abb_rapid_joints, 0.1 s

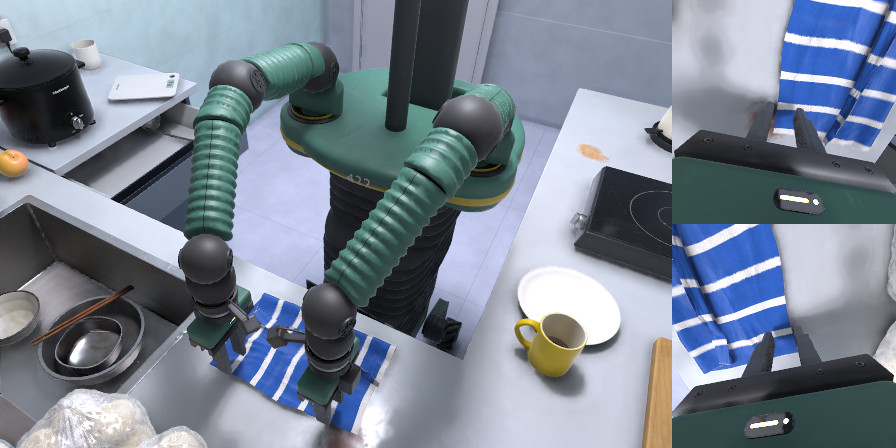R joints -3 67 29 56 -30 63 -62, 620 -36 892, 0 0 -100, 100 3 0, 32. L joints 10 60 23 70 -24 55 -71, 611 164 892, 0 0 -100, -100 -3 0, 32. Torso joints 676. Base. Camera 943 363 1669, -63 -36 -68, -50 87 0
T_ROB_R: MoveAbsJ [-3.1,67.0,28.7,56.3,-29.9,62.9,-61.7], vmax, fine, tool0;
T_ROB_R: g_MoveTo 31.9;
T_ROB_L: MoveAbsJ [9.6,59.6,23.4,69.8,-24.5,55.3,-71.3], vmax, fine, tool0;
T_ROB_L: g_MoveTo 32.2;
Set_torso [676.3];
Set_base [0.0,0.0,0.0];

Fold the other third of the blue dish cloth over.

T_ROB_R: MoveAbsJ [-3.1,68.3,28.6,56.1,-30.4,62.0,-62.9], vmax, fine, tool0;
T_ROB_L: MoveAbsJ [9.4,60.3,22.8,70.8,-24.5,53.5,-69.9], vmax, fine, tool0;
Set_base [-0.1,0.0,0.0];
